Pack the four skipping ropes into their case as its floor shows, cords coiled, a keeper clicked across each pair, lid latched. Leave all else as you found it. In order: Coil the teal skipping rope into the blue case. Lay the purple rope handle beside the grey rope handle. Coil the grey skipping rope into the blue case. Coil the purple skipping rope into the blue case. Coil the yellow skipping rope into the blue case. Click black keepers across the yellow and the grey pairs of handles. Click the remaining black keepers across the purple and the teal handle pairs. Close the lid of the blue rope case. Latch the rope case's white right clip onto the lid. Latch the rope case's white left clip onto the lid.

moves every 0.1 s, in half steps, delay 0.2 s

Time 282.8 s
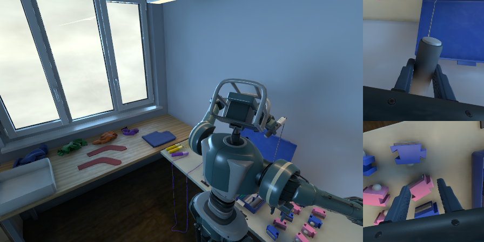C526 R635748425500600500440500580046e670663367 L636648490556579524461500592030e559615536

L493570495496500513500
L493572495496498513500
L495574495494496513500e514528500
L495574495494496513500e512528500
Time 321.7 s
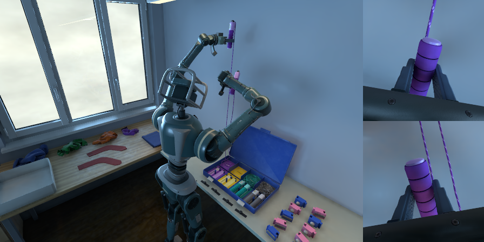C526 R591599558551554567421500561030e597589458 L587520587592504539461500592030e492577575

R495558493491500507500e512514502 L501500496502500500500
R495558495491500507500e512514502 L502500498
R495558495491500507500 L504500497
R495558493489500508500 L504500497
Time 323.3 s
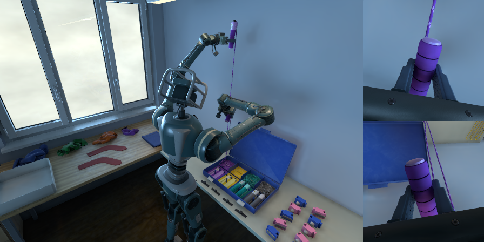C526 R587651553537580548421500561030e607605464 L589519585592504539461499592030e493577574

R497568496489500508500
R495568497491502507500 L502500498
R493570497489504508500e505526519
R491572497489504508500e501522522
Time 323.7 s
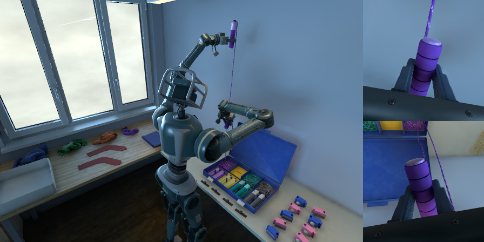C526 R586666552532585541421500561030e609612467 L589519584592504539461499592030e493577574

R491574497489504510500 L500500500
R492572499489506510500 L502500498
R494574499489506510500
R494574499489506510500 L502500498
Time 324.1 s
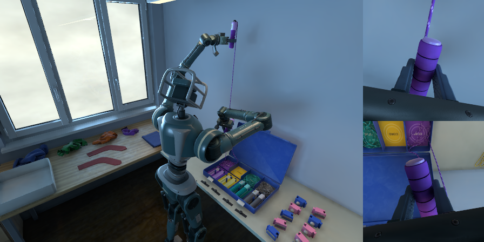C526 R585682551527590533423500563030e609618473 L589519584592504539461500592030e493577574

R492574501489506510500 L502500498
R490576502489508510500e496538527 L503500495
R490576502489508510500e494538527 L505500493
R492578501489508510500e494544525 L505500491
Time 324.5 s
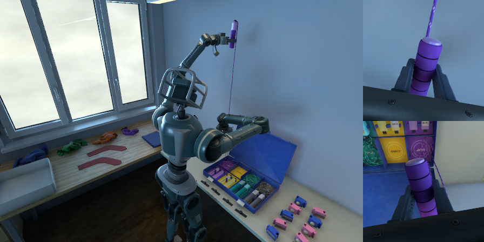C526 R583698551522595523426500567030e609628478 L590520583592504539461499592030e494576573

R492582503489508510500e492552526 L506500489
R493584505492510511500e490552524 L508502489
R491586505492512511500e486554526 L510502486
R490586503492512511500e484556525 L512502484
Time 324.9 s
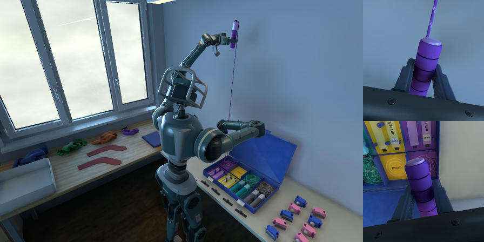C526 R581716552516598514430501572030e607638484 L591520581592504539461499592030e494576572

R492584503492512511500 L511502482500500502500
R496580501492508511500 L512502484
R497574496492506511500 L514502484
R498568490493504509500 L513502482498502500500
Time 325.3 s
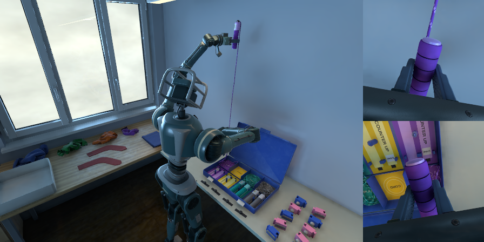C526 R579735553508599506437500578030e603651488 L593520578592505539461499592030e497576570

R499566480493500509500 L513502480
R495558470e498526490 L513504480500500500500
R491546465498500502500 L513504482
R480530461 L511502482
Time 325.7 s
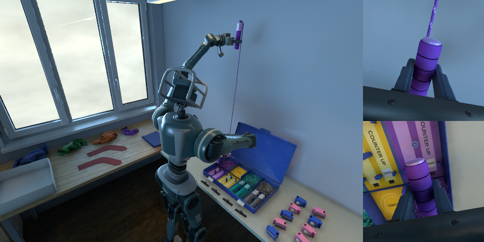C526 R579749550501600500438500579030e601660487 L596521574592506538462500592030e499575567

R469518458 L510502484
R461512455 L510502484
R457508456 L508502489
R459506458 L508500489
